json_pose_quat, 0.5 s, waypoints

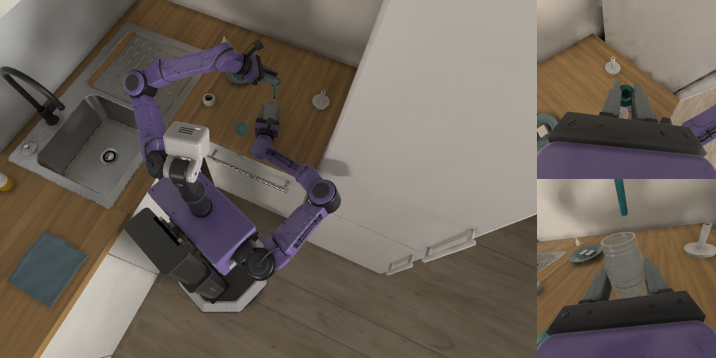R 547 186 972, 80 58 -14, 59 -81 0, 55. L 558 181 1168, 64 -48 -60, -60 -80 0, 22. Base. Camera -39 -360 2112, 29 27 -92, 70 -71 2
{"right": {"position": [0.547, 0.186, 0.972], "rotation": [0.204, -0.718, -0.234, -0.623], "gripper": 0.055}, "left": {"position": [0.558, 0.181, 1.168], "rotation": [0.140, 0.848, -0.281, 0.426], "gripper": 0.022}, "base": [0.000, 0.000, 0.000]}

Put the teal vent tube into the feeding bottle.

{"right": {"position": [0.547, 0.185, 0.971], "gripper": 0.050}, "left": {"position": [0.544, 0.187, 1.097], "rotation": [0.142, 0.849, -0.287, 0.421], "gripper": 0.021}}
